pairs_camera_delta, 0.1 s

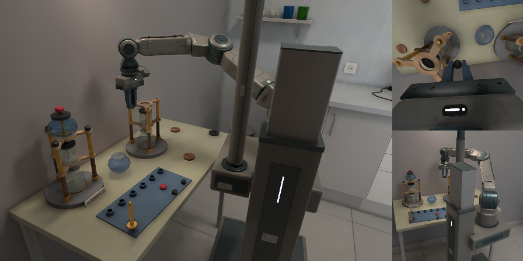R -261 -105 1064, -4 90 43, -50 36 -79, 19. Base. Camera 622, 4 -90 -44

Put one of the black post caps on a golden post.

position x=-21 y=-37 z=+34 rotation rx=+0.2 ry=-0.2 rz=+0.2 grip=-19 | base forward=+0 left=+0 turn_left=+0.0
